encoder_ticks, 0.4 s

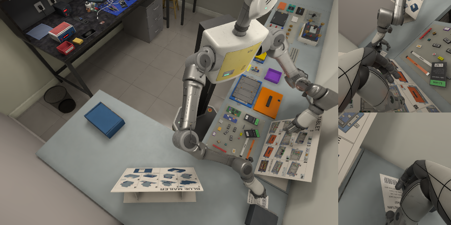R joints 54 45 -85 87 9 -35 82, 730 -147 31, 19 6 -98, 93 30 20, 32, tips 14 17 125, 17 83 126, 6 47 80, -11 43 72. L joints 26 39 -16 130 69 -93 -9, 520 181 203, -2 1 -100, -37 93 1, 38, tips 14 -24 134, 26 -77 136, 7 -77 135, -11 -43 72. Torso joints 810. Base. Camera 594 -622 1092, -44 20 -87, 41 91 0
2658,2556,1078,3034,2148,1649,2985,32,14,17,125,17,83,126,6,47,80,-11,43,72,2343,2497,1865,3522,2837,995,1942,38,14,-24,134,26,-77,136,7,-77,135,-11,-43,72,810,0,0,2048

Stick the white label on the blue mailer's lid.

2650,2551,1084,3024,2136,1654,2988,28,15,19,122,17,80,124,7,47,81,-11,44,71,2343,2497,1865,3522,2837,995,1942,38,14,-23,134,26,-78,136,7,-77,135,-11,-43,72,810,0,0,2048
